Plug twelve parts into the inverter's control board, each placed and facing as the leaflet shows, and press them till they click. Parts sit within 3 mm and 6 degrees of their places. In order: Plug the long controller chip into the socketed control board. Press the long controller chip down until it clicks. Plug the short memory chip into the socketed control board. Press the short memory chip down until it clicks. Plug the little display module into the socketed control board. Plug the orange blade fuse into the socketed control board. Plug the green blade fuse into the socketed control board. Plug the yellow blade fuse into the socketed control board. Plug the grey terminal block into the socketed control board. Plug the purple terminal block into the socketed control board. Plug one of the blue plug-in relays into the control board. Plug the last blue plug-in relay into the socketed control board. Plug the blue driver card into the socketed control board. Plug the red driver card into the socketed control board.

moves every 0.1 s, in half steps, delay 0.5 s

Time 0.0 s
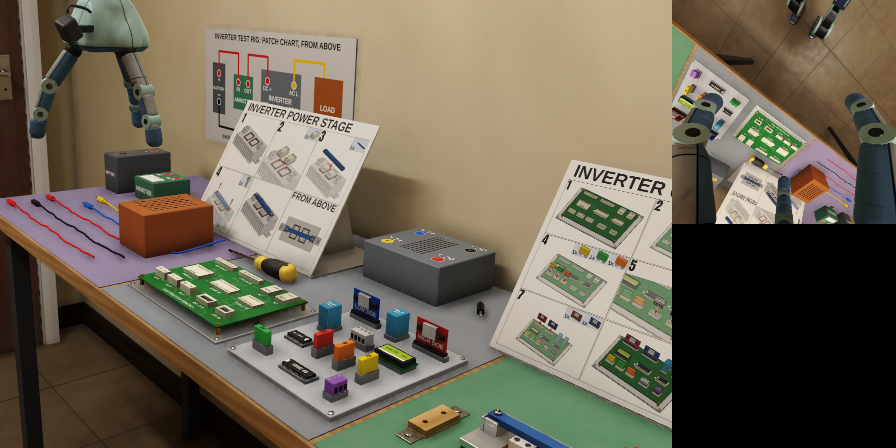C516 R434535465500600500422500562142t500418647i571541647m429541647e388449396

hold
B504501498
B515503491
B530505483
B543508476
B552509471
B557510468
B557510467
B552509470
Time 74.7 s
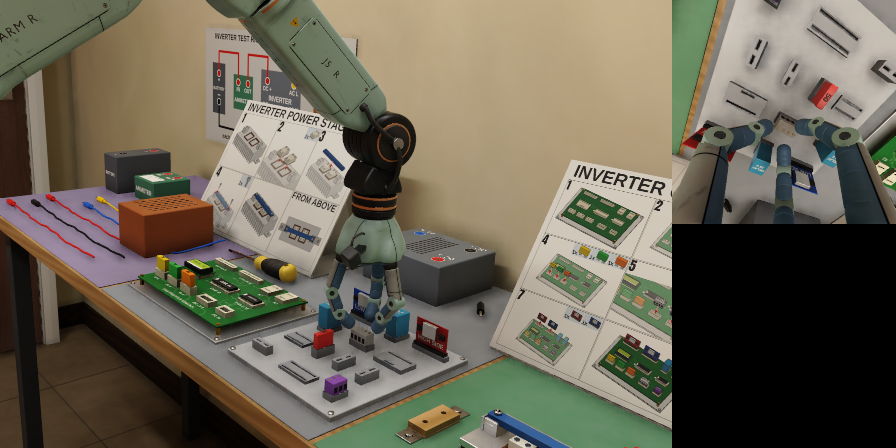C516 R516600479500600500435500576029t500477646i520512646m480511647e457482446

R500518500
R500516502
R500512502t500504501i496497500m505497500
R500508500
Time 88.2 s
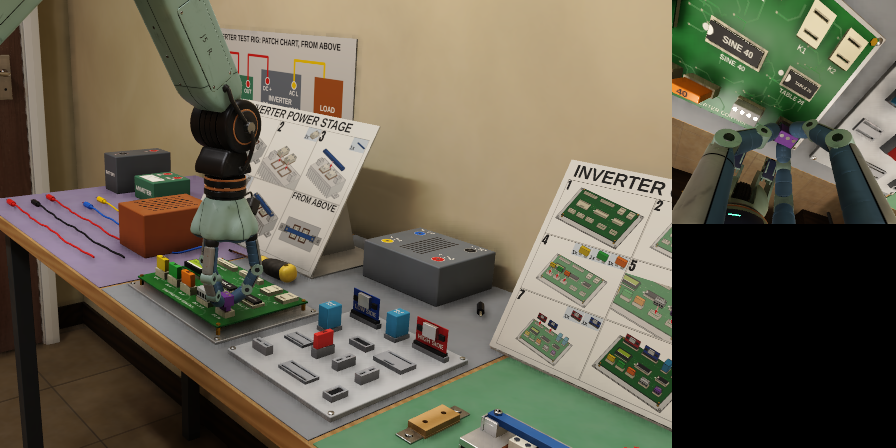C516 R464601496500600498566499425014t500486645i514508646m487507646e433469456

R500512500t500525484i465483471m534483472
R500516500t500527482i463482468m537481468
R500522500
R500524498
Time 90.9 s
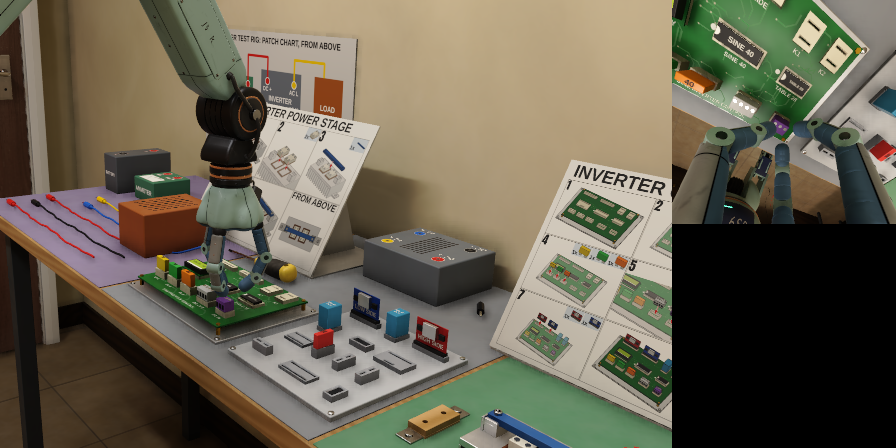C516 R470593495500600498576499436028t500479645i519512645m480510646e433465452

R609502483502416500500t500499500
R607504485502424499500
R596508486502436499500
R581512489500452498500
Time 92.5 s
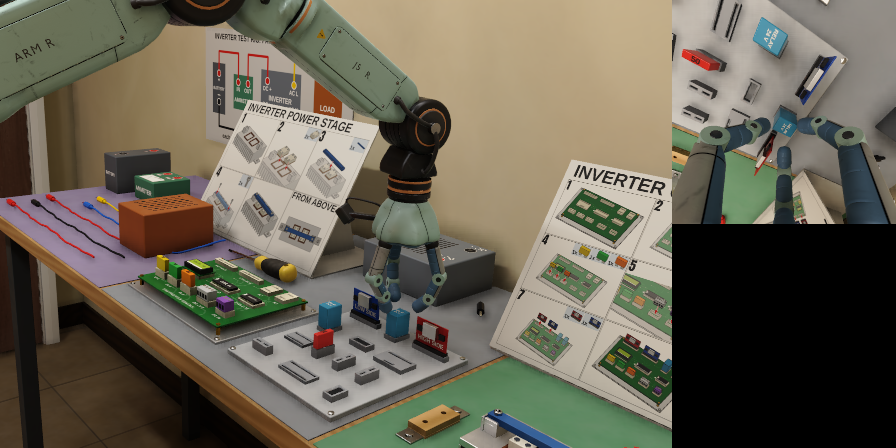C516 R528596488500600500576500566036t500474646i522513646m478513647e462492449

R500512500t500504500i496498500m504497500
R500508500
Rt500504500i496498500m504497500
Rt500504500i496497500m505497500
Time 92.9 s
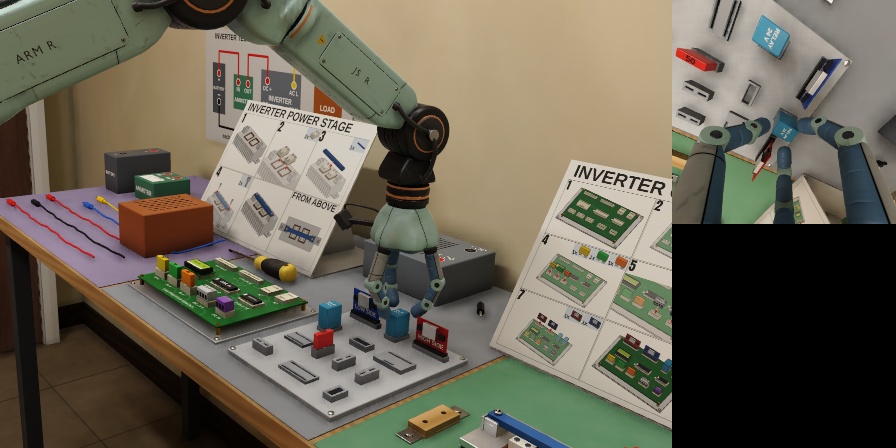C516 R528599488500600500574500567036t500474646i522513646m478513647e462494450

R500500500t500504500i496497500m505497500
Rt500504500i496497500m505497500
Rt500501500i499500499m502499499
Rt500506497i491496495m509495495
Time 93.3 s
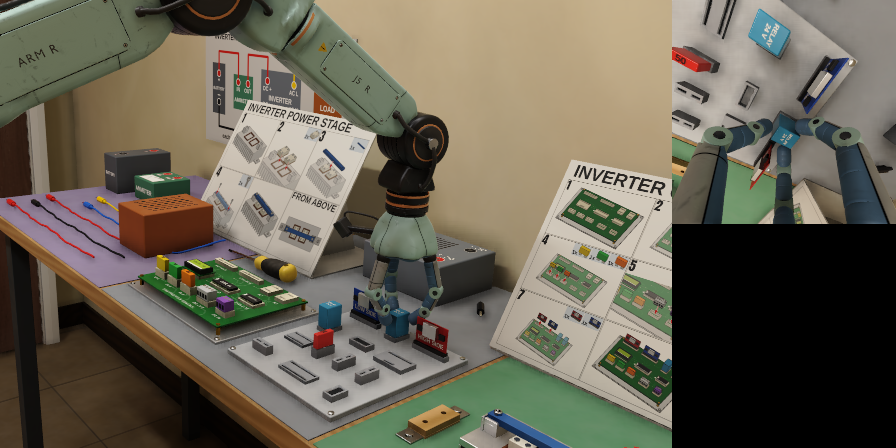C516 R528601488500600500574500567028t500478646i519511646m481511647e463495450

Rt500512494i483491491m516491490
Rt500516492i479488488m521488487
Rm520489488
R500496500t500514493i480490489
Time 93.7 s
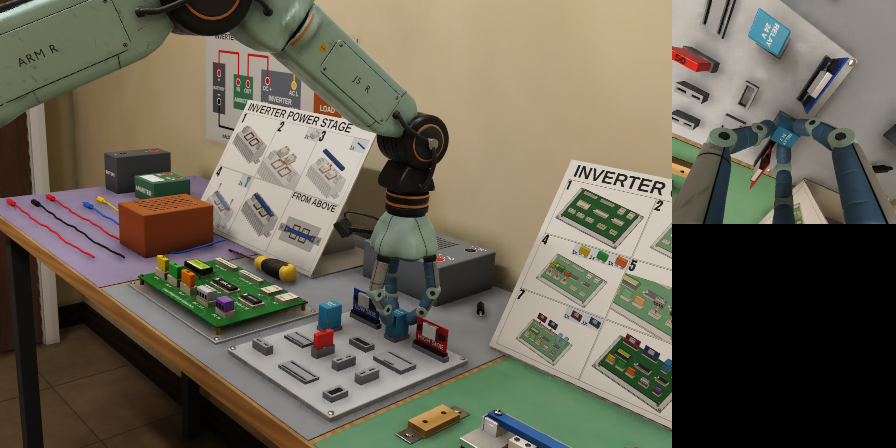C516 R528601488500600500574500567023t500480647i518510647m484509648e463495450

R500478500
R498456501
R478440513
R456432530
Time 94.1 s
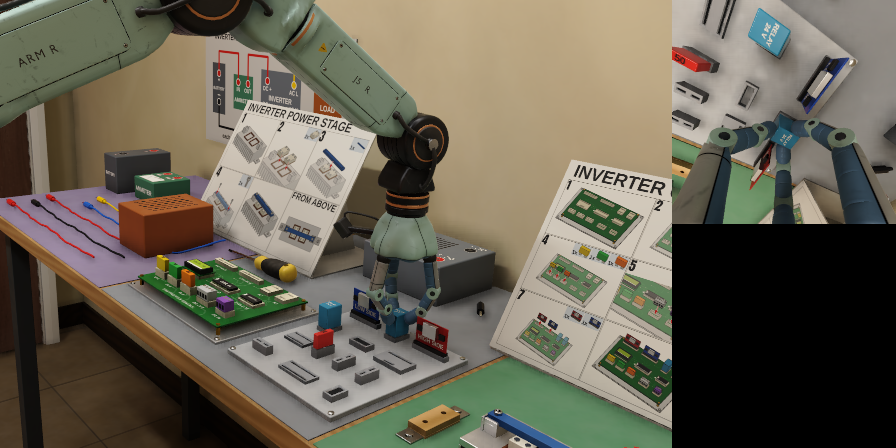C516 R528601488500600500574500567019t500482646i516508646m485508646e463495450

R427450548500502500500
R402474565
R394492571
R391498575
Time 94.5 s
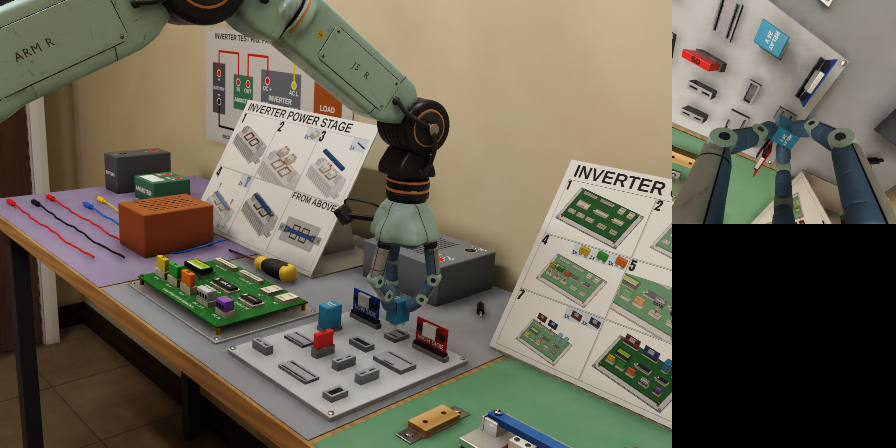C516 R526592489500600500574500567019t500482645i516509646m485508646e460489450

R395502569500502500500
R400506564
R417520556m520491489
R436532544
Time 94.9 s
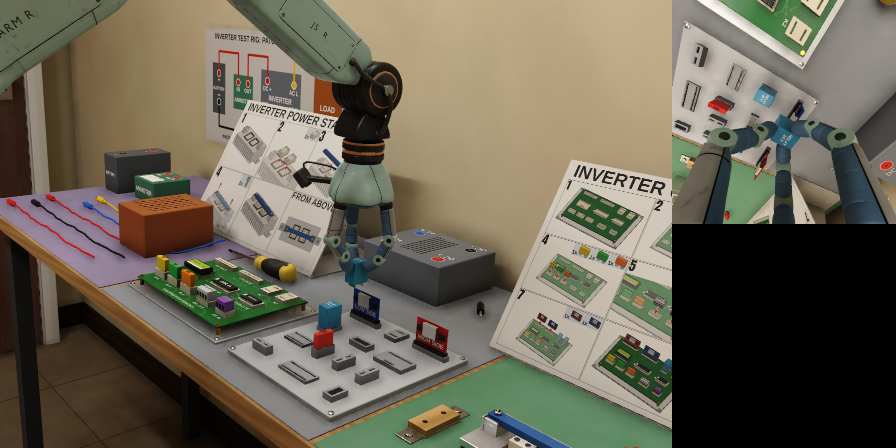C516 R506585502500600500575500566019t500482645i516509646m485508646e448479454

R465538525
R484536508
R496522501
hold
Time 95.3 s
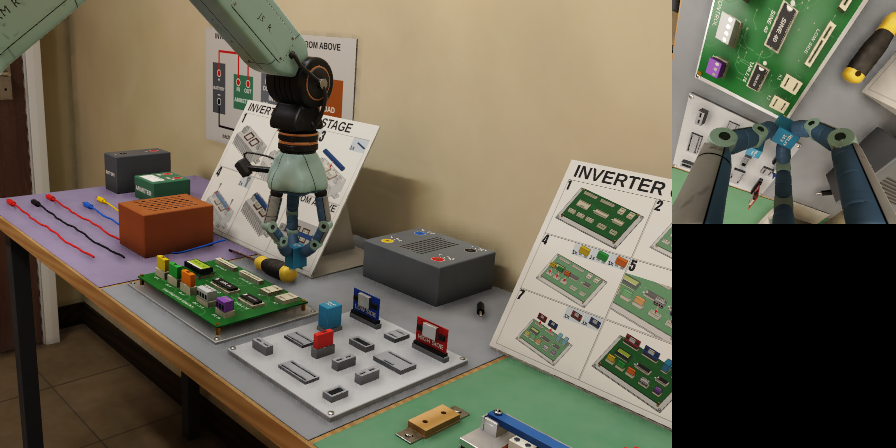C516 R484587516501600500576499566019t500482645i516509646m485508646e439476461

hold
hold
R500502500500502502500
R500506500
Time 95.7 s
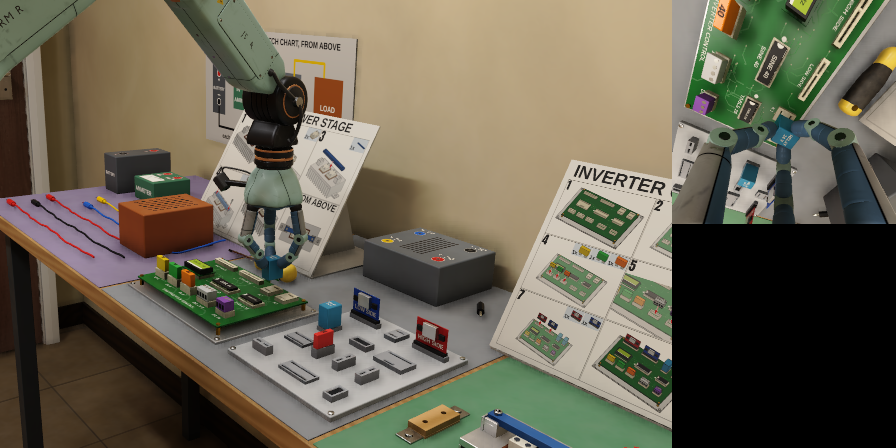C516 R479594519500600500576500566019t500482645i516509646m485508646e438479464

R500508500500500502500
R500508500
R500506500
R500506500
R500506500
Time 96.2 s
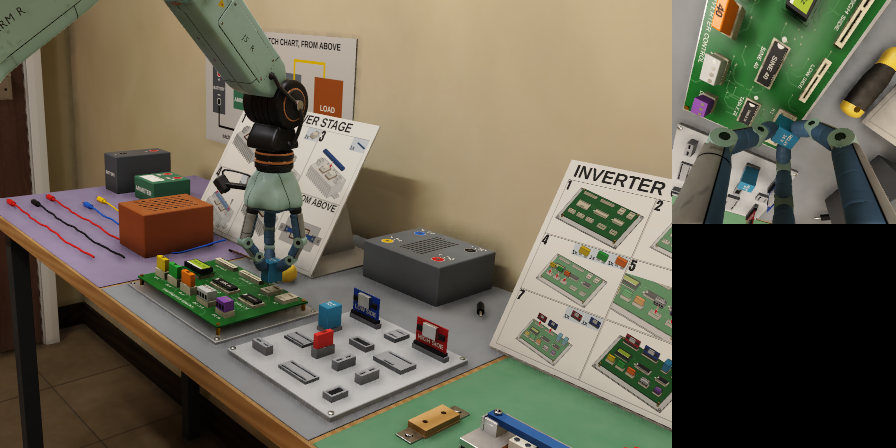C516 R479595519500600500576500565019t500482645i516509646m485508646e438479464

R500506500
hold
hold
R500510500t500521488i470485479m530485478
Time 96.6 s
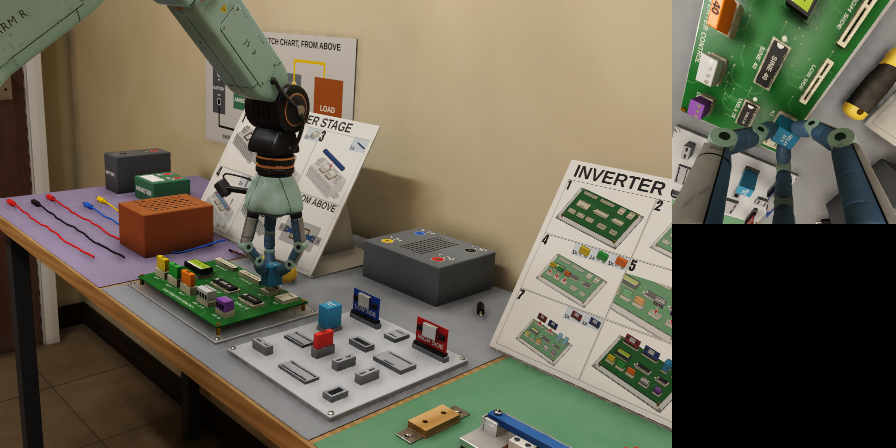C516 R479596519499600500576501565019t500482645i516509646m485508646e439480465

R500514500t500530481i462480467m538480466
R500518500t500530480i461479466m539480465
R500522500t500529481
R500524500
R500528500i463478467m538479466
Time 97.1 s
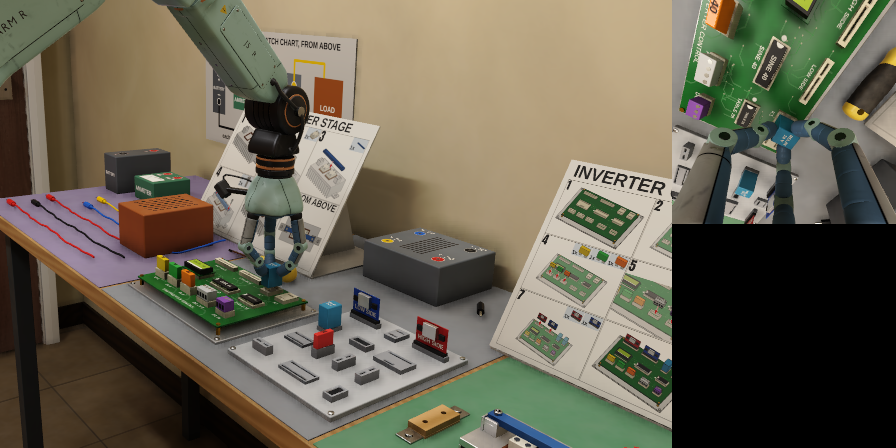C516 R480597519499600500576501565019t500483645i516509646m485508646e439481465

R498532500
R498534500
hold
R501528502
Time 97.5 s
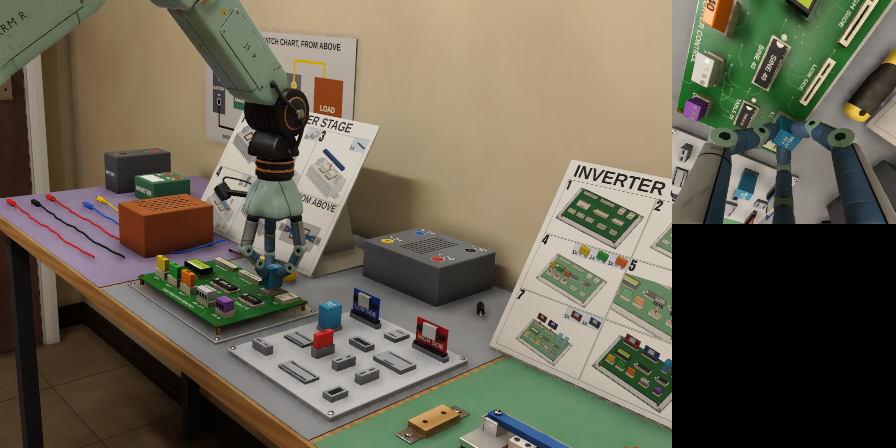C516 R480598519499600500576500565017t500485643i516509645m486508645e439481465

hold
hold
R503514503t500515493i478489488m521489487
R503502503t500499500i499500500m501500500
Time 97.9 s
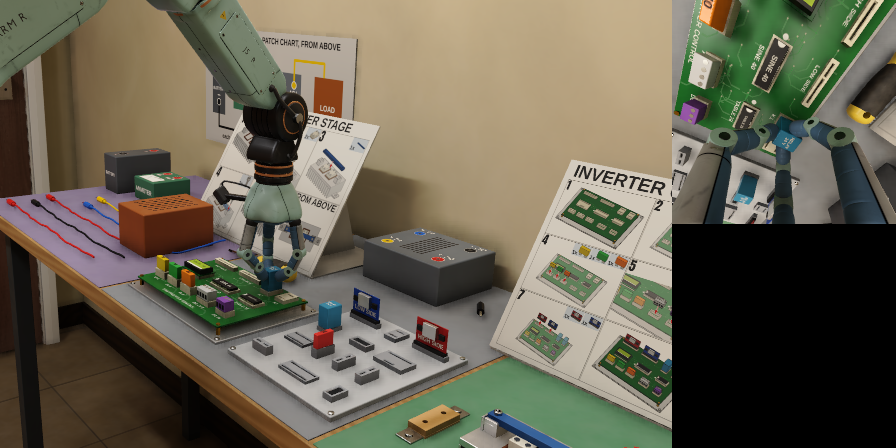C516 R479599519500600500576500565016t500485643i516506644m486507644e440482466

R503502503t500498500i501501500m499501500
R501502502t500497500i503502500m497502500
hold
hold
Rt500500499
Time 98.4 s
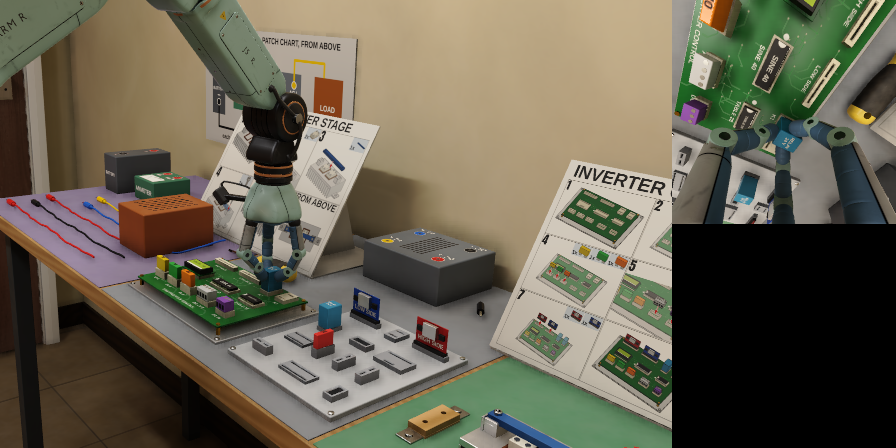C516 R479599519499600500576501565016t500485644i516506645m486507645e439481465

hold
R500492500
R500474500500498500500
R511462488500482500500t500494501i504504501m495504501
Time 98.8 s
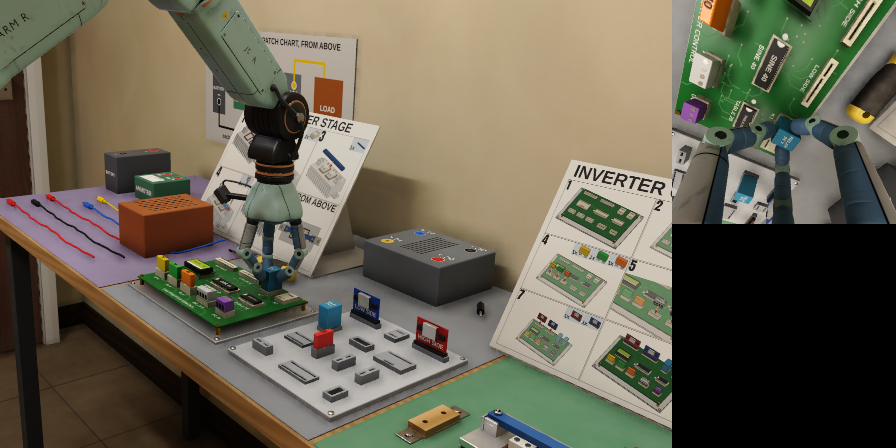C516 R479599519499600500576501565023t500481644i519507645m482508645e440482466

R528462468500454500500t500492502i505505501m494505501
R540472454500432500500t500493503i505505501m494505501
R545484451502422500500t500496502i503504501m496503501
R545494451500418500500
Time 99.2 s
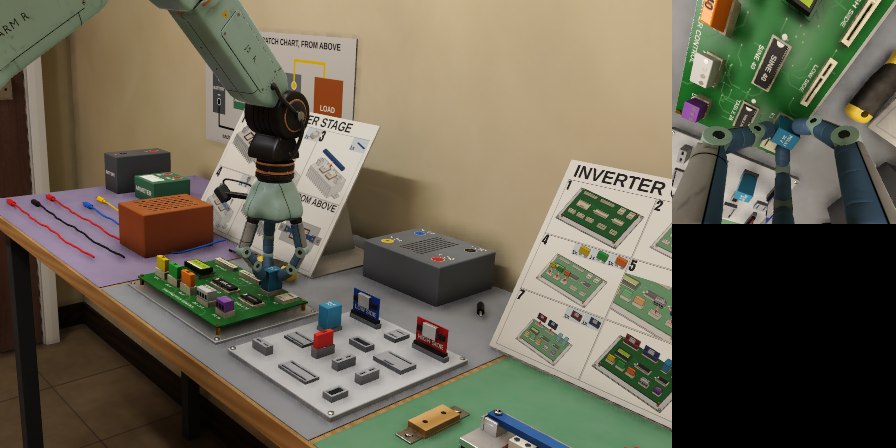C516 R479596519499600500575501566024t500480643i520508645m482508645e439480465

R540500454500416500500t500499501
R540502454500416500500m499501500
R542502453500416498500t500499500
R542506453500420498500
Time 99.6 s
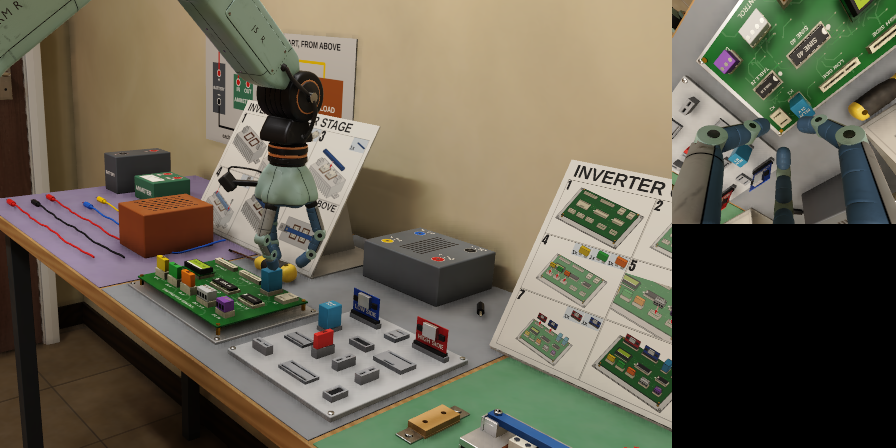C516 R487590510499600500538500592039t500473646i524513646m476513646e441476459

R540512452500426500500
R534520461500442500500
R520526476500464500500
R508522492498484500500
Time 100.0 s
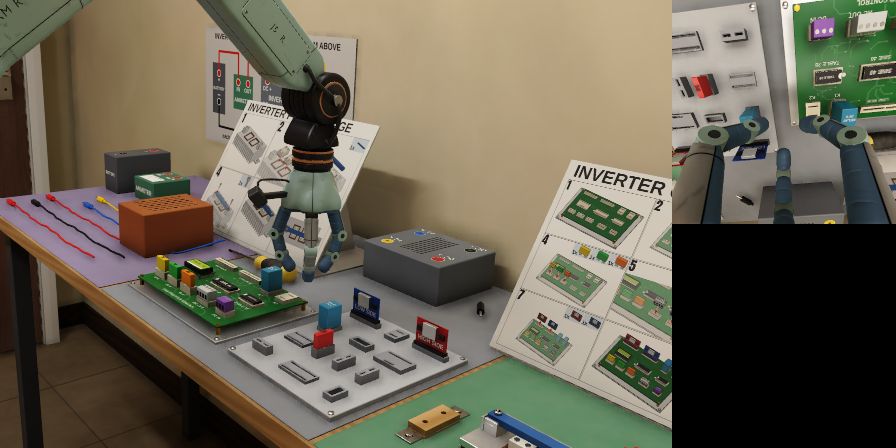C516 R497590500500600500475500597041t500471647i525514647m475514646e445476454

R503510497499494498500
hold
R500500500500500500500
hold
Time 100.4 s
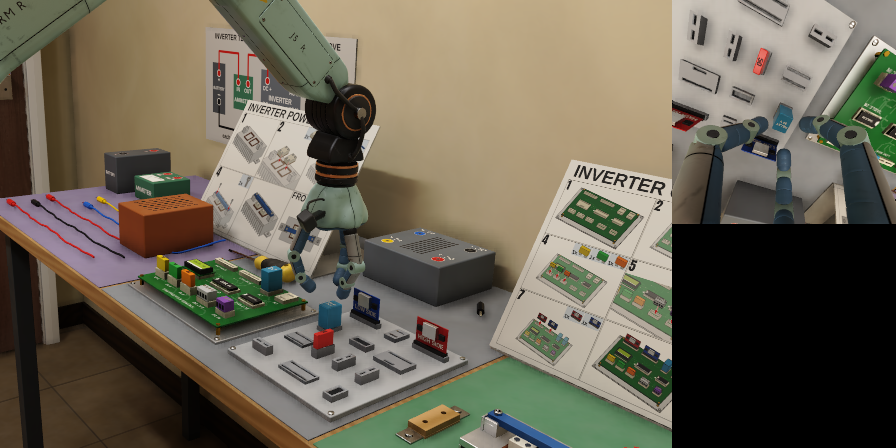C516 R504594492499600500437499578041t500471646i525514647m475514646e450478451

hold
R500506500
R502512500
R502516500500498500500
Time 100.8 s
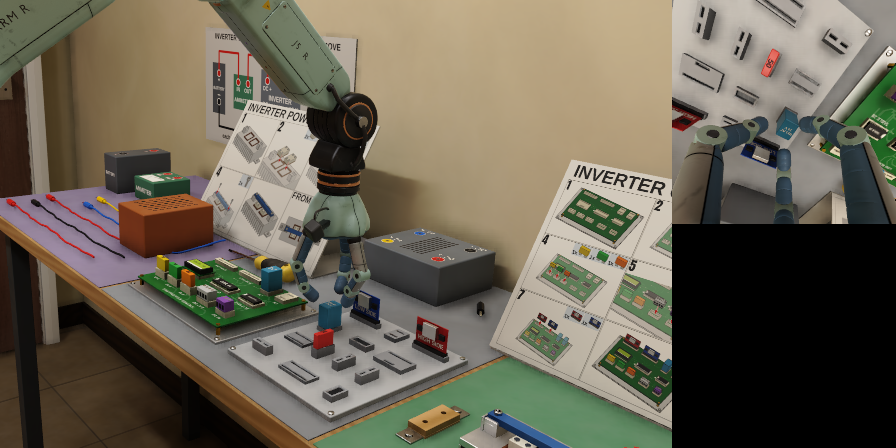C516 R504596491500600500435500576041t500471646i525514647m475514646e450479451

R500518500
R500516500
R500512502t500504500i496498500m504498500
R500508500
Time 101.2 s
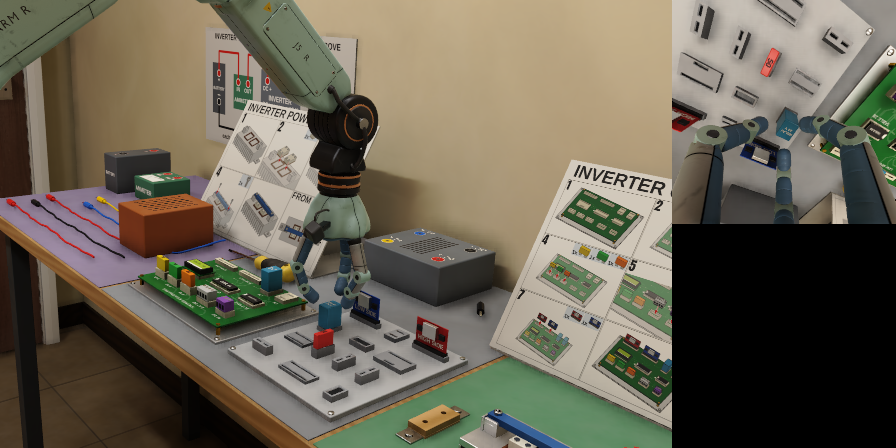C516 R505597492500600500435500576041t500471646i525514647m475514646e451479452

R500506500t500504500i496498500
Rt500504500i496497500m504498500
Rt500504500i496497500m504498500
Rt500504500i500500499m504498500
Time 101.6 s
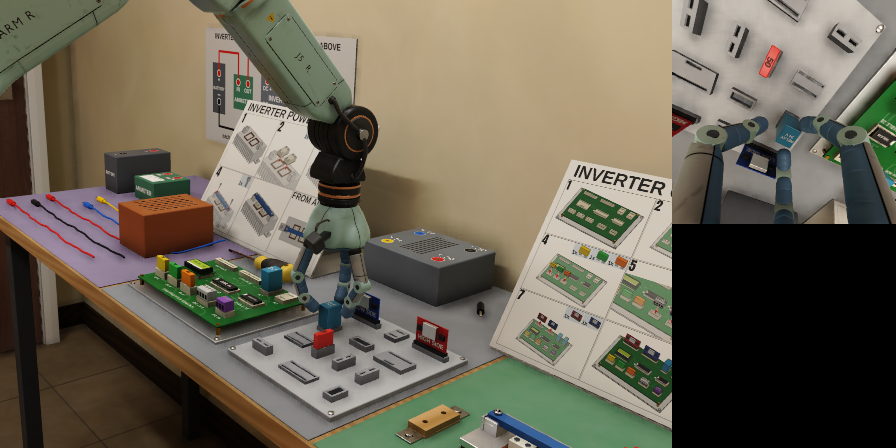C516 R505600492500600500434500575041t500472646i524514647m475514646e452481453

Rt500504500i500501499m499500500
Rt500504501m499501500
Rt500504500i499501500
Rt500505500i500501500
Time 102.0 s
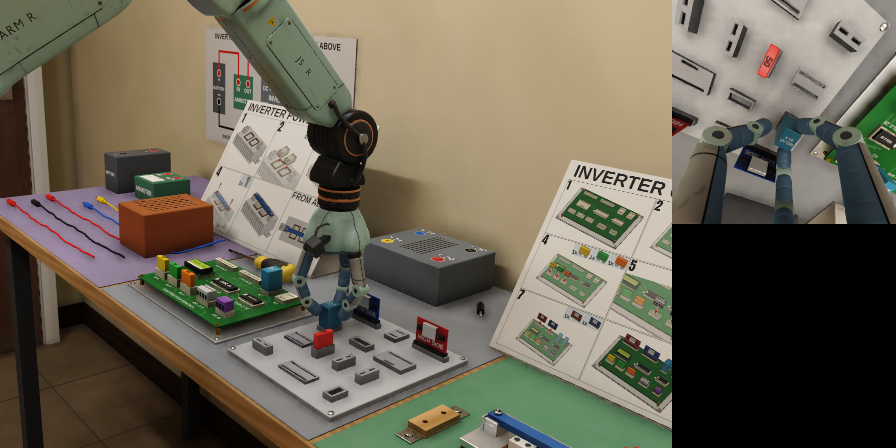C516 R505601492500600500434500575031t500477646i521511647m479512647e452482453

Rt500506500
hold
Rt500505500
Rt500505500
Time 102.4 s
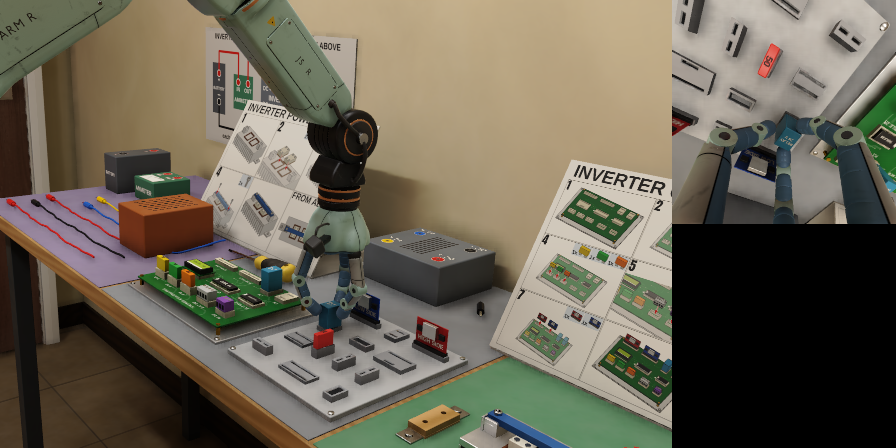C516 R505601492500600500434500575029t500482647i521512646m478512647e452482453

Rt500506500
Rt500503498i496497499m505497498
Rt500508495i488493495m513492494
Rt500512491i481489490m520489489
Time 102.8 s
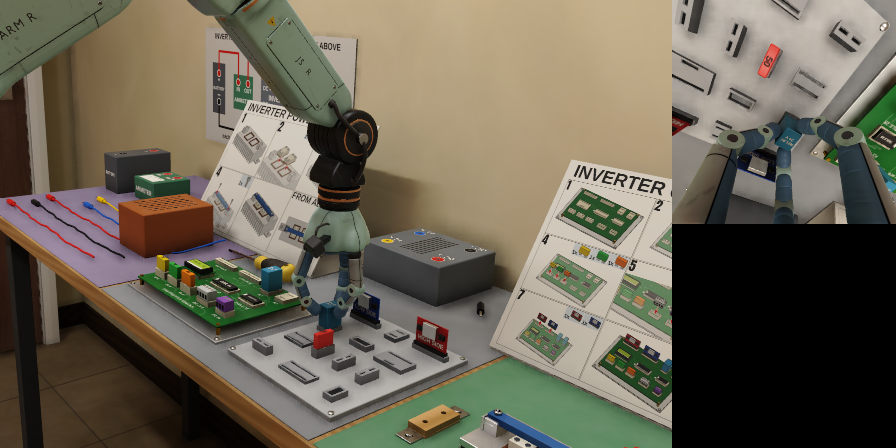C516 R505601492500600500434500575026t500488647i522513646m478512647e452482453

Rt500513492i481489490m520489490
hold
Rt500511494m518491491
hold
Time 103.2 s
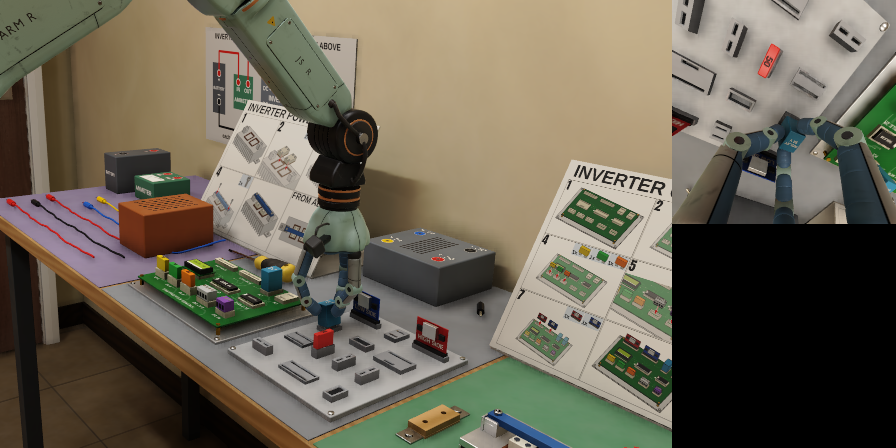C516 R505601492500600500434500575020t500492646i521512646m480511646e452482453

R500496500
R500482500
R500466500
R495446505
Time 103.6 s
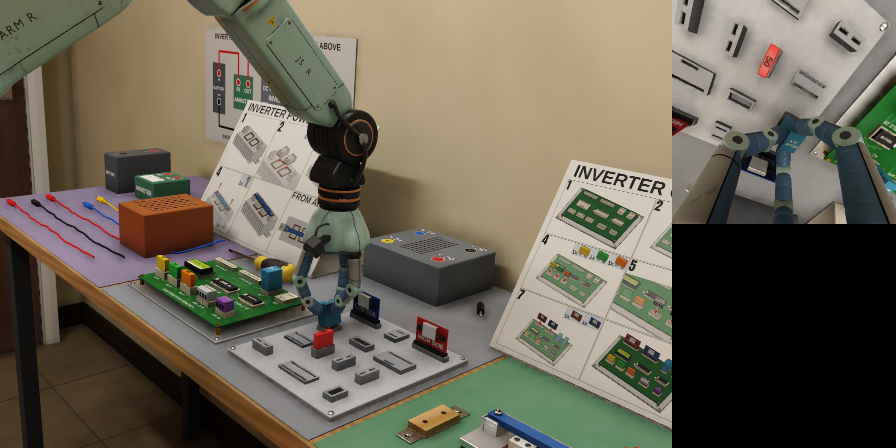C516 R505601492500600500434500575017t500494644i520510645m481510646e452482453

R486434515
R464442539
R444458563500502500500
R437482571
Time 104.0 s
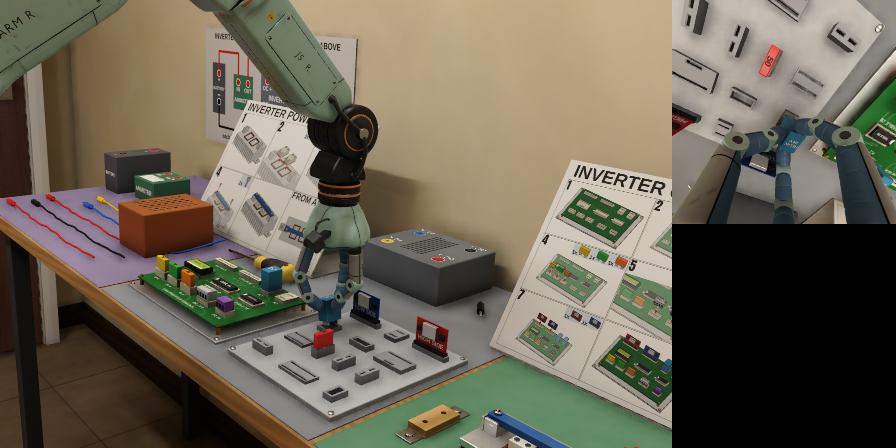C516 R505597492500600500434500575017t500494645i520510645m481510646e451480452

R441506566
R458530547
R475544527
R489542512
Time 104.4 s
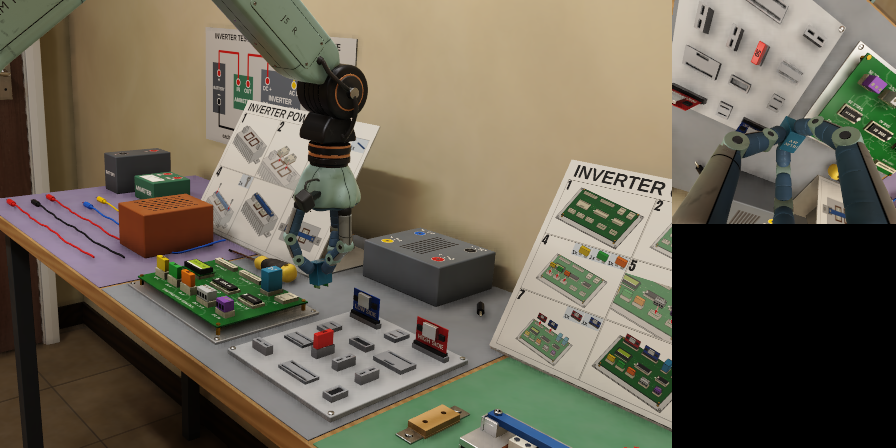C516 R497585500500600500435500576017t500494645i520510645m481510646e443473453

R497532503t500510494i481491490m518490490
R500518498
R500506498
hold
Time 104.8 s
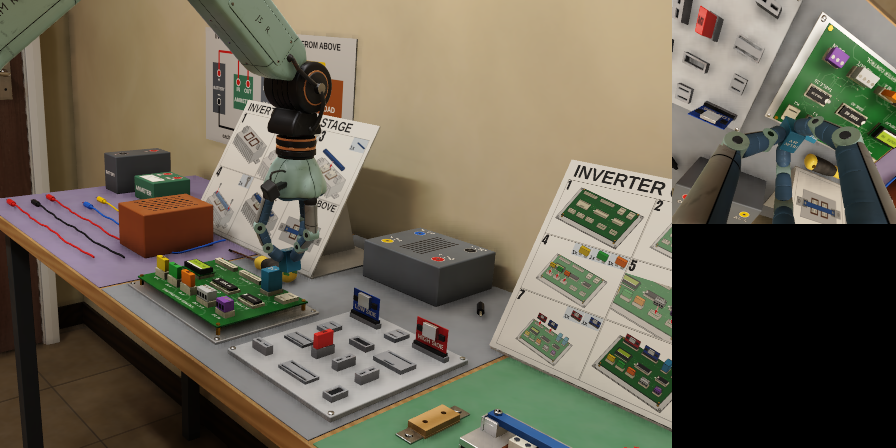C516 R487590510500600500435500576017t500494645i520510645m481510646e440476459

hold
R502500499503498505500
R505502497508496508500
R505504495510496511500
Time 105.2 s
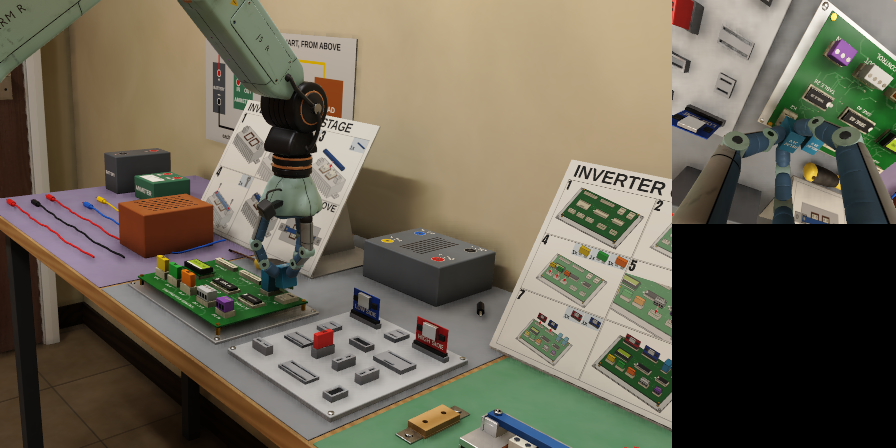C516 R487595511500600500435500576017t500493645i519510645m481509646e442478460

R503504497510496511500
R503504497508496510500
R505504497508498508500
R502506499
R500508498501500502500m519492490
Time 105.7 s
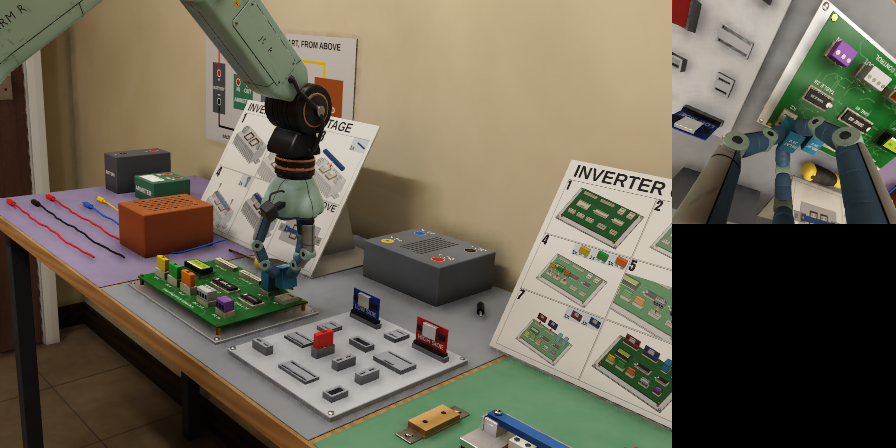C516 R487595510496600504434495575017t500493645i519510645m481509645e443478459

R500508500
R502508500
R500506500
R498506500
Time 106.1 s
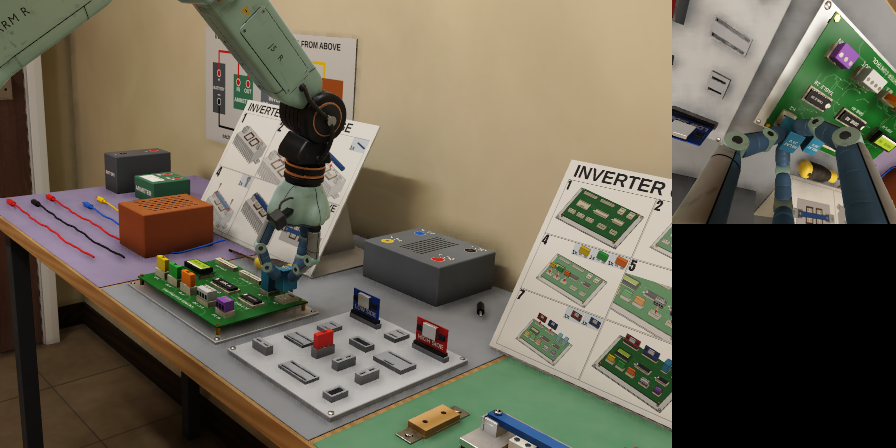C516 R488596510489599510433486573017t500493645i519510645m481509645e446479457

Rt500509495i481490490
hold
hold
R500508500t500518489i471484480m529485481
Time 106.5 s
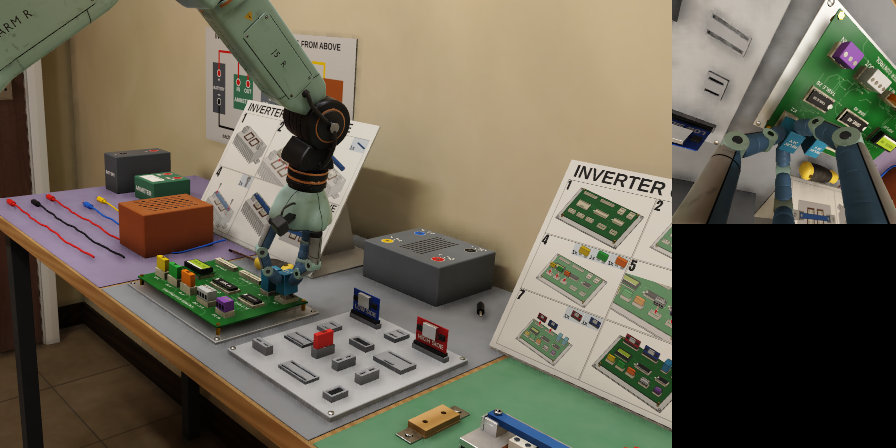C516 R488597510488599510433485573017t500494645i519510645m481510645e447480458

R500514500t500527480i461479467m539480468
R498518500t500527479i461479466m539479466
R498520500
R498524501t500525481
R498526501m539480467
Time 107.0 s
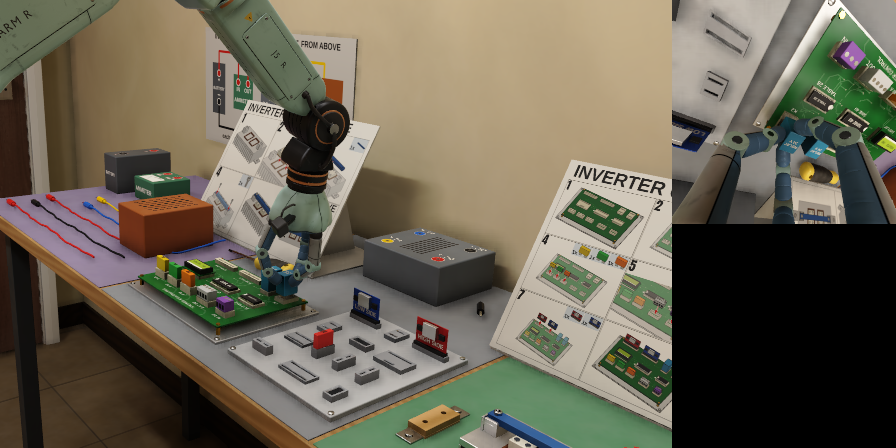C516 R488598510489599510433485573017t500494645i520510645m481509645e447481458

R498530500t500527478i462479469m539479468
R498532501
R495524503
R495524503
